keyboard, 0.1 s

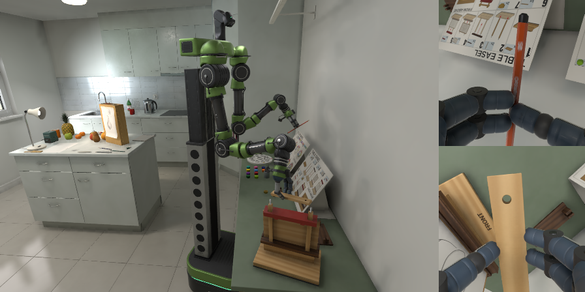R 280 568 979, 22 98 3, 69 -18 70, 22, tips 0 -20 145, 12 20 147, -12 20 147. L 526 424 1621, 38 69 -62, 42 47 78, 0, tips 0 7 128, 12 -7 130, -12 -7 130. Base. Camera 1618, -1 32 95, 100 3 0

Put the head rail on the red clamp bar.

R> a6 r14 s21 i1 q3 j1 x15
